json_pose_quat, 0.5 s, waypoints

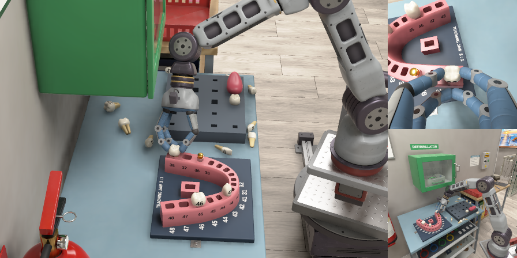R 759 -404 72, 54 17 -83, 22 -97 -5, 21, tips 18 -19 146, 18 18 146, -18 5 141, -18 -6 141. Base. Camera 1925 143 1100, -73 -32 -60, -41 91 3
{"arm": {"position": [0.759, -0.404, 0.072], "rotation": [0.058, -0.950, -0.098, -0.289], "gripper": 0.021, "thumb": [0.018, -0.019, 0.146], "index": [0.018, 0.018, 0.146], "middle": [-0.018, 0.005, 0.141], "ring": [-0.018, -0.006, 0.141]}, "base": [0.000, 0.000, 0.000]}

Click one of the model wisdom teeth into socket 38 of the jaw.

{"arm": {"position": [0.759, -0.404, 0.056], "rotation": [0.058, -0.951, -0.097, -0.289], "gripper": 0.005, "thumb": [0.018, 0.016, 0.127], "index": [0.018, -0.029, 0.115], "middle": [-0.018, -0.026, 0.119], "ring": [-0.018, 0.025, 0.120]}}
